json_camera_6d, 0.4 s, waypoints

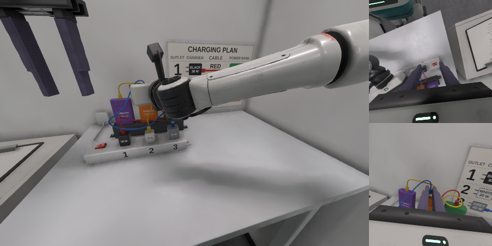R -137 -121 435, -48 -30 82, 87 -21 44, 11. L -229 -67 242, 0 90 44, -100 2 -5, 59. Base. Head -3 26. Camera 262, 0 -90 -44
{"right": {"position": [-0.137, -0.121, 0.435], "rotation": [-0.047, -0.931, -0.362, 0.874, -0.214, 0.436], "gripper": 0.011}, "left": {"position": [-0.229, -0.067, 0.242], "rotation": [0.054, 0.436, -0.898, -0.999, 0.024, -0.049], "gripper": 0.059}, "base": [0.000, 0.000, 0.000], "head": [-0.054, 0.457]}

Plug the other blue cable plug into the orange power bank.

{"right": {"position": [-0.137, -0.115, 0.441], "rotation": [-0.049, -0.932, -0.360, 0.874, -0.214, 0.436], "gripper": 0.000}, "left": {"position": [-0.228, -0.067, 0.242], "rotation": [0.053, 0.435, -0.899, -0.999, 0.028, -0.046], "gripper": 0.059}, "base": [0.000, 0.000, 0.000], "head": [-0.055, 0.457]}
